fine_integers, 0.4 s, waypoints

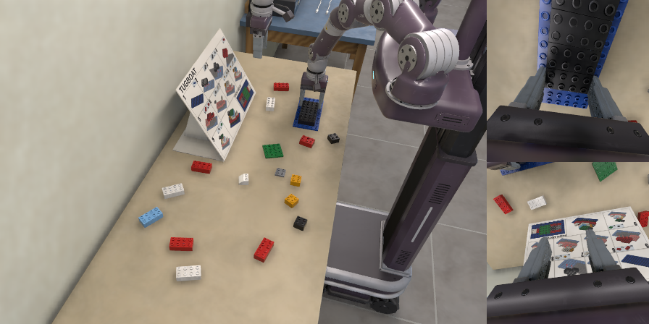R 508 -48 307, 0 0 -100, 0 100 0, 54. L 324 -192 27, -1 1 -100, 100 2 -1, 62. Base. Camera 259 1092 954, 18 -68 -71, -96 -27 2
50826,-4804,30669,8,-31374,34,5400,32441,-19239,2709,-21985,-22331,-2,6246,0,0,0

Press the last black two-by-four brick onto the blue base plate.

50829,-4847,30693,12,-31412,16,5400,32441,-19239,2709,-22000,-22313,-2,7246,-60,-35,-1
